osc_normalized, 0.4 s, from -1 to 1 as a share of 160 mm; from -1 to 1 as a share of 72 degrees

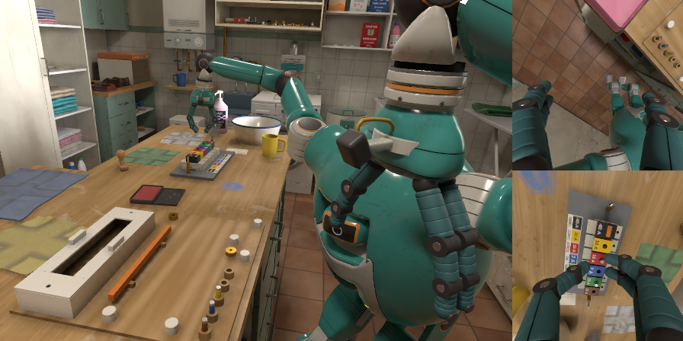R 231 -699 161, 7 -4 -100, 92 -39 7, 20, tips 0 -19 146, 12 18 146, -12 18 147. L 369 296 292, 0 0 -100, 0 -100 0, 126, tips 0 75 145, 12 -74 147, -12 -74 147. Base. Camera 626 487 485, -44 -82 -36, -89 46 5

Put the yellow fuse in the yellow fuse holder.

[0.316, 0.635, 0.004, -0.004, 0.006, 0.318, 0.68, 0.000, 0.000, 0.000, 0.000, 0.000, 0.000, 0.000, 0.000, 0.000, 0.000, 0.000, 0.000, 0.000, 0.000, 0.000, -1.00, 0.000, 0.000, 0.000, 0.000, 0.000, 0.000, 0.000, 0.000, 0.000, 0.000, 0.000, 0.000]
